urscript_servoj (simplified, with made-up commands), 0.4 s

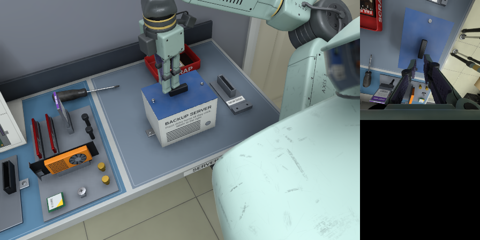R joints 49 111 -57 112 124 -110 -28, 574 87 170, 0 0 -100, -97 -25 0, 17. Torso joints 561. Camera 104 249 611, 60 -24 -77, -42 -91 -4
servoj([0.8475, 1.9328, -0.9895, 1.9625, 2.1611, -1.9198, -0.4964])
rq_move(218)
set_torso([0.561])

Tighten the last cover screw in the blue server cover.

servoj([0.7597, 1.9099, -0.9887, 1.9574, 2.1449, -1.9310, -1.3402])
